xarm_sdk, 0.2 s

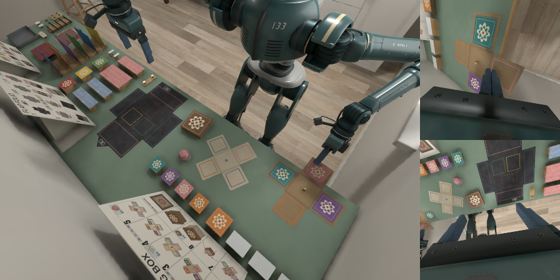R 499 -224 1219, 0 0 -100, 0 -100 0, 110. L 286 412 892, 59 -1 -81, -81 3 -59, 0. Base. Camera 753 365 1643, -32 -38 -87, -67 74 -8
right.set_servo_cartesian([498.7, -223.7, 1219.0, -180.0, 0.0, 0.0])
right.set_gripper_position(850)
left.set_servo_cartesian([285.7, 412.0, 892.5, -144.2, 0.5, -91.5])
left.set_gripper_position(0)
base.move(0.0, 0.0, 0.0)

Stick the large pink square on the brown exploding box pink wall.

right.set_servo_cartesian([498.6, -223.8, 1219.2, -180.0, 0.0, 0.0])
left.set_servo_cartesian([284.7, 412.8, 884.2, -144.1, 0.4, -91.9])
